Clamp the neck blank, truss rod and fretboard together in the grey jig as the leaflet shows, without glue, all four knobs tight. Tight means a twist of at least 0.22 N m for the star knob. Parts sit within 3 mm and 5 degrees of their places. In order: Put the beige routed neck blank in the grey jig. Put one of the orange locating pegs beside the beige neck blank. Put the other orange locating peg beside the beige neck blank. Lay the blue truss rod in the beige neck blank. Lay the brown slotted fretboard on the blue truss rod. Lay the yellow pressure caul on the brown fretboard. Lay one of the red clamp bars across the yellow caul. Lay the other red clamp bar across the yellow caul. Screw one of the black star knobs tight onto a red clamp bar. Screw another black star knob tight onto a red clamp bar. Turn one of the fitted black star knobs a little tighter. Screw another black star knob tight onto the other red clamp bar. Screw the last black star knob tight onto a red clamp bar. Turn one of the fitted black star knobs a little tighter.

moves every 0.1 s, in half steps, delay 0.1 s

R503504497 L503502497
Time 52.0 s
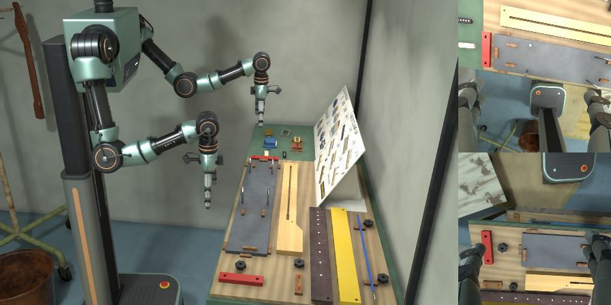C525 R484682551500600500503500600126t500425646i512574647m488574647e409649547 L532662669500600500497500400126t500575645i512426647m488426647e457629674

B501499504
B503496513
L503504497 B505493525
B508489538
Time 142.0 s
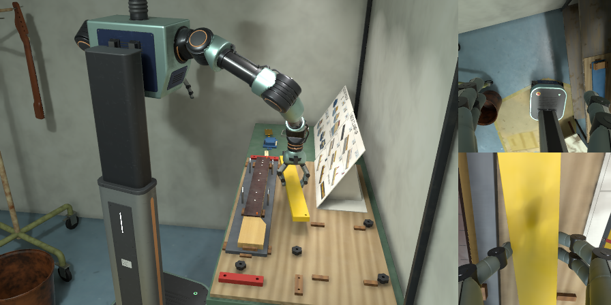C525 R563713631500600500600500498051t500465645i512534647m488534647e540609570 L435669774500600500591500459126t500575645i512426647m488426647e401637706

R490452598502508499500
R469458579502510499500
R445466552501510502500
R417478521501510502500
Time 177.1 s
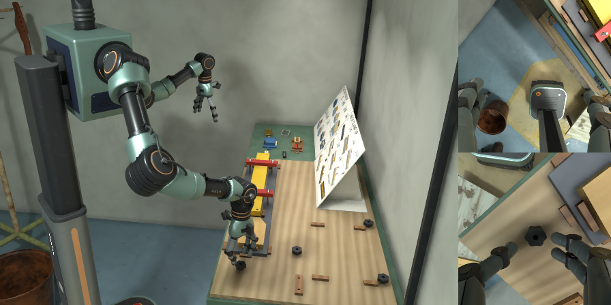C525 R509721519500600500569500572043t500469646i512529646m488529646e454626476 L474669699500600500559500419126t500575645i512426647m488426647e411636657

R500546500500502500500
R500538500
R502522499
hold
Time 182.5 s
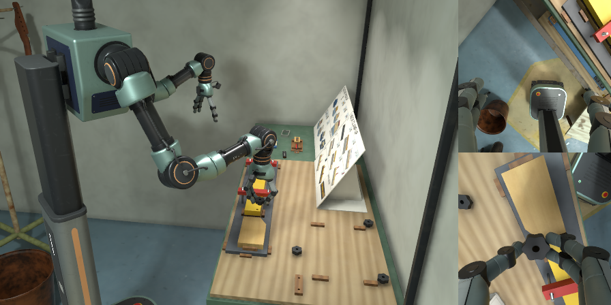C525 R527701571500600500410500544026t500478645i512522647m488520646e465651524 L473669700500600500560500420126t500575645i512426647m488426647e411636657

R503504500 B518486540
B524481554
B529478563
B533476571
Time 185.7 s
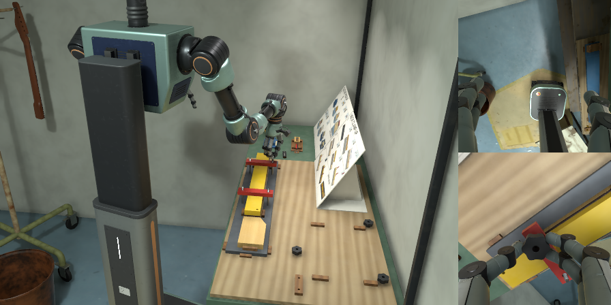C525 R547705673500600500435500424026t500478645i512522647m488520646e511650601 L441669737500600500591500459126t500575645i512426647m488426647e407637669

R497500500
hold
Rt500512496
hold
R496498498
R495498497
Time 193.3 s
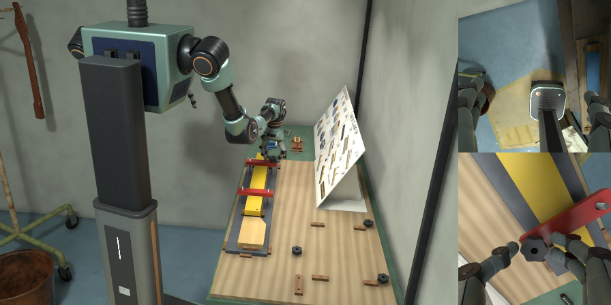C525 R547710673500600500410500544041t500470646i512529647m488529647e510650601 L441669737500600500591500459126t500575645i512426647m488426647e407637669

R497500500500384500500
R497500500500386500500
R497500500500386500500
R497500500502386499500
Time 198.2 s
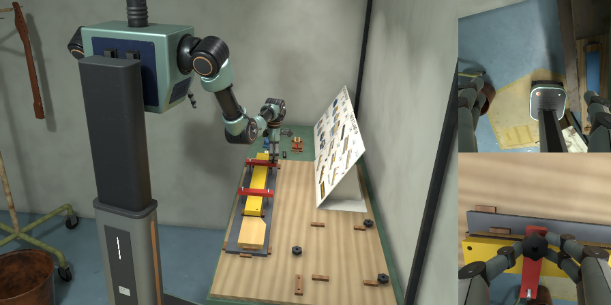C525 R547710673500600500485500401025t500478645i512521646m488519646e510650601 L441669737500600500591500459126t500575645i512426647m488426647e407637669

hold
hold
Rt500517494i500486496m500487496
R499500498499498498500t500507498i500495499m500495499
R499500498499494498500t500499500i500501500m500501500
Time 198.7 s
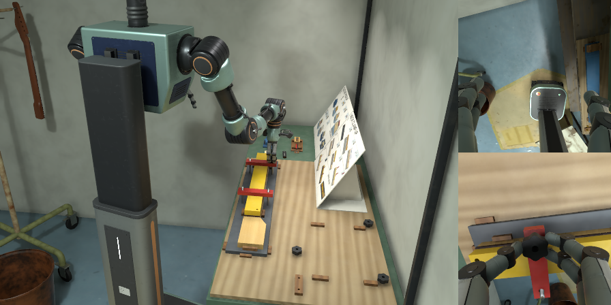C525 R547710673500600500478500402025t500478645i512521647m488519647e510650602 L441669737500600500591500459126t500575645i512426647m488426647e407637669

R499500498500482500500t500498500i500502500m500502500
R499502498500446500500t500497500i500503500m500503500
R499502498500408500500t500497500i500504500m500504500
R496500498500388500500t500495500i500505500m500507500
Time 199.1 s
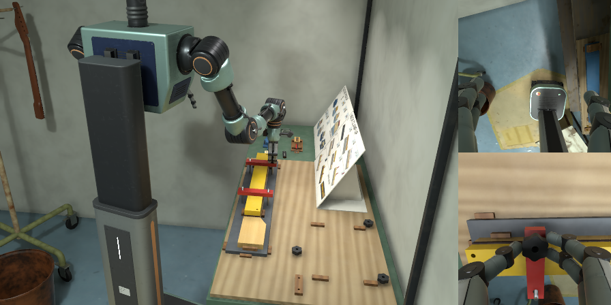C525 R547710673500600499506499400032t500474645i512524647m488522647e510650602 L442669737500600500591500459126t500575645i512426647m488426647e407637669

R496500498500386500500t500497500
R496500498500386500500t500498500
R496500498501384502500
R496500498501382502500
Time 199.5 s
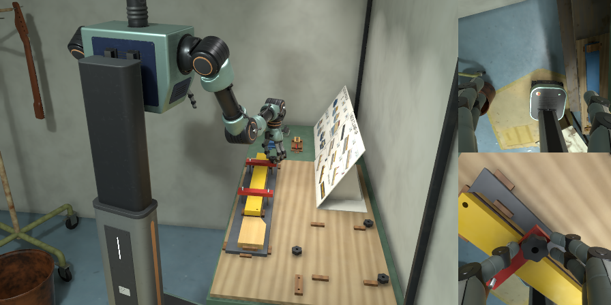C525 R547710673500600500577500436040t500471646i512529647m488528647e510650601 L441669737500600500591500459126t500575645i512426647m488426647e407637669

R497500497500382500500
R497500497500384500500
R496500498500384500500
R497500497500384500500
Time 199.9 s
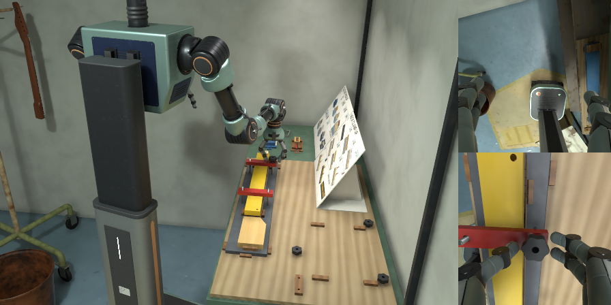C525 R547710672500600500600500505041t500471646i512529647m488529647e510650601 L441669737500600500591500459126t500575645i512426647m488426647e407637669

R497500497500382500500
R499500498500384500500
R499500498500386500500
R499500498500384500500
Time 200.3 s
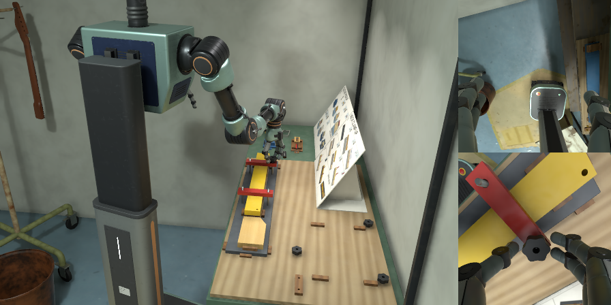C525 R547710672500600500562500578041t500471646i512529647m488529647e510650601 L441669737500600500591500459126t500575645i512426647m488426647e407637669

R499500498500384500500
R499500498500386500500
R499500498500386500500
R499500498500384500500
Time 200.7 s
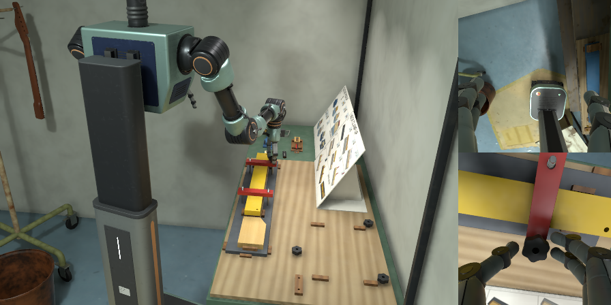C525 R547710672500600500472500596041t500471646i512529647m488529647e510650601 L441669737500600500591500459126t500575645i512426647m488426647e407637669

R497500500500386500500
R497500500500386500500
R497500500500386500500
R497500500500384500500
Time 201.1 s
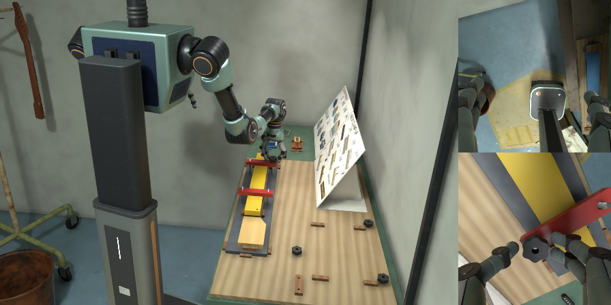C525 R547710672500600500415500553041t500471646i512529647m488529647e510650601 L441669737500600500591500459126t500575645i512426647m488426647e407637669

R498500501500386500500
R497500500500382500500
R497500500500384500500
R497502500500386500500
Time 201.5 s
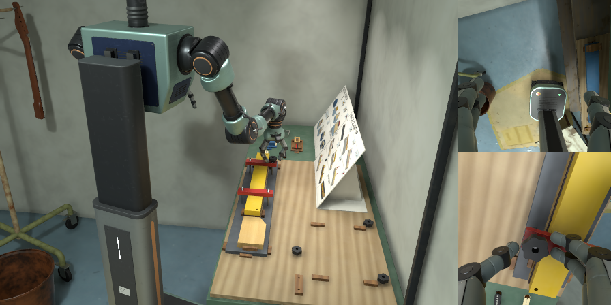C525 R547710673500600500408500462041t500471646i512529647m488529647e510650601 L441669737500600500591500459126t500575645i512426647m488426647e407637669

R497500500500418500500
R496500498500462500500
hold
hold
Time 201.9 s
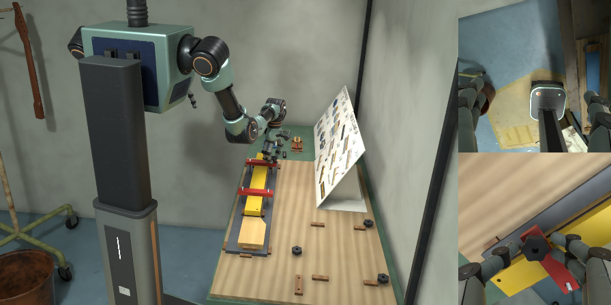C525 R547710673500600500436500423041t500471646i512529647m488529647e510650602 L441669737500600500591500459126t500575645i512426647m488426647e407637669

Rt500502500i500498500m500497500
Rt500505500i500495500m500494500
Rt500505500i500494500
Rt500505500i500494500m500494500
Rt500502500i500494500m500494500
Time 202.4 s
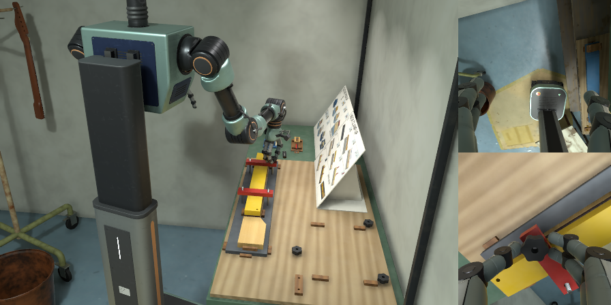C525 R547710673500600500436500424032t500475646i512524647m488524647e510650602 L441669737500600500591500459126t500575645i512426647m488426647e407637669

Rt500499500i500494500m500494500
Rt500503499i500498499m500498499
Rt500512496i500493497m500493497
Rt500521493i500488495m500487495
Rt500523491i500484494m500484494
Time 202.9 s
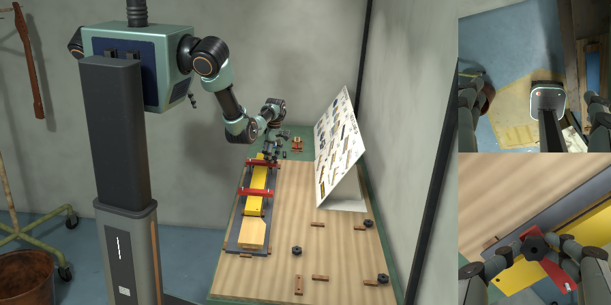C525 R547710673500600500435500424028t500475645i512521647m488520647e510650602 L441669737500600500591500459126t500575645i512426647m488426647e407637669

R497500500502502499500
R496500498502534499500m500483494
R497498497500580500500
R497500497500608500500
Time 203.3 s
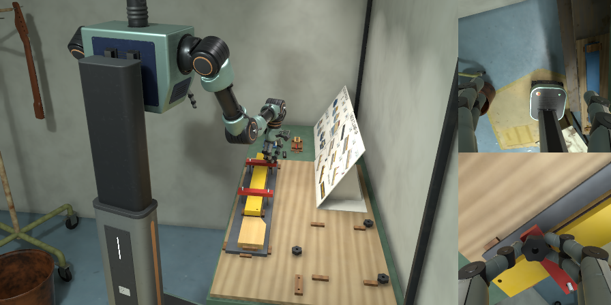C525 R547710673500600500423500436025t500477645i512520646m488520646e510650601 L441669737500600500591500459126t500575645i512426647m488426647e407637669

R496500498500614500500
R496498498500618500500
R496500498500618500500
R495500497500618500500
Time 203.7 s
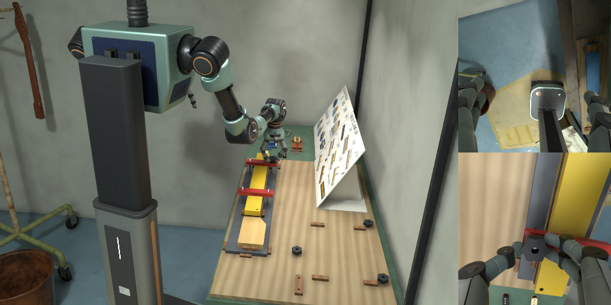C525 R547710673500600500400500502025t500477645i512520646m488520646e510650601 L441669737500600500591500459126t500575645i512426647m488426647e407637669

R495500497500618500500
R493500498500616500500
R493498498500616500500
R494500499500618500500
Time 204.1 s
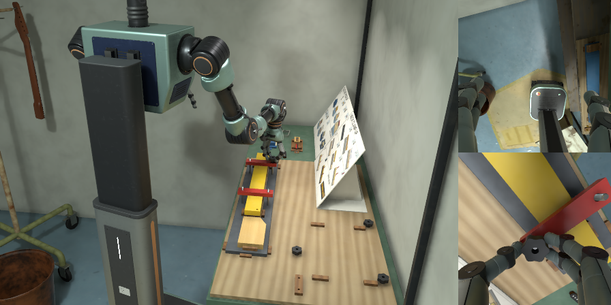C525 R547711672500600500445500584025t500477645i512520646m488520646e510650601 L442669737500600500591500459126t500575645i512426647m488426647e407637669

R494500499500618500500
R494498499500616500500
R494500499500614500500
R494500499500616500500
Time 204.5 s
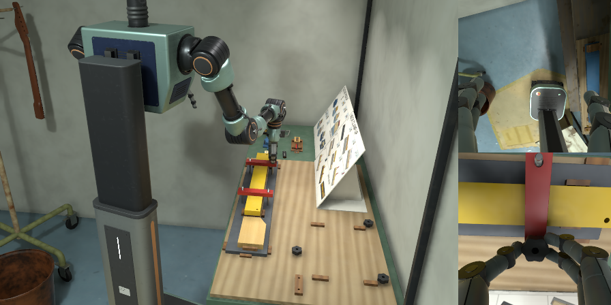C525 R547711672500600500517500599025t500478645i512520646m488520646e510650601 L442669737500600500591500459126t500575645i512426647m488426647e407637669

R496498501500618500500
R496500501500618500500
R496500501500616500500
R496498501500616500500
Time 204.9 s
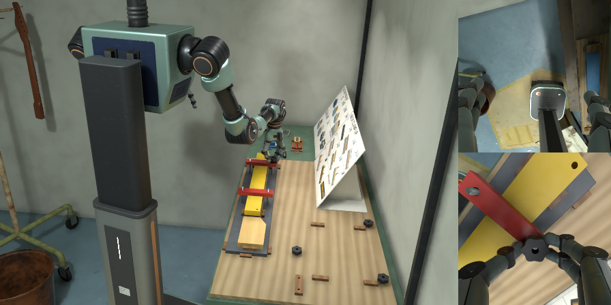C525 R547711672500600500585500552025t500478645i512520646m488520646e510650601 L441669737500600500591500459126t500575645i512426647m488426647e407637669

R496500501500618500500
R497500503500616500500
R497498503502616499500
R497498500502618499500
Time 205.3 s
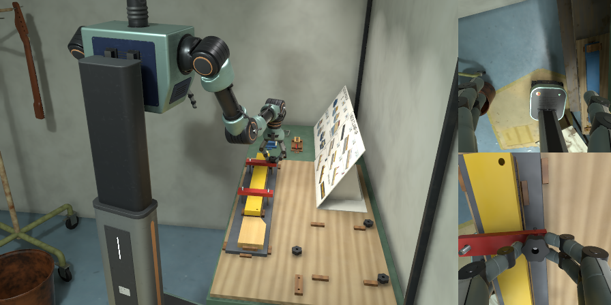C525 R547711673500600500592500461025t500478645i512520646m488520646e510650602 L441669737500600500591500459126t500575645i512426647m488426647e407637669

R497500500500616500500
R498500501500616500500
R497498500500616500500
R497498500502616499500
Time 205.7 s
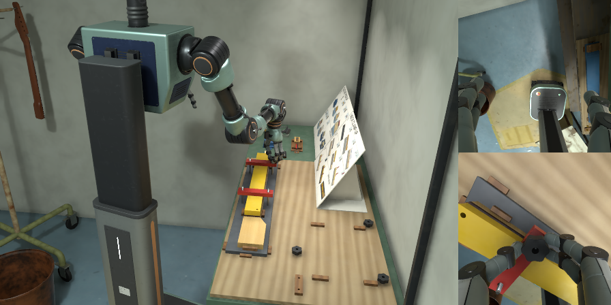C525 R547711673500600500541500409025t500478645i512520646m488520646e510650602 L441669737500600500591500459126t500575645i512426647m488426647e407637669

R499500498500596500500
R497500500500552500500
R497498500500516500500
hold
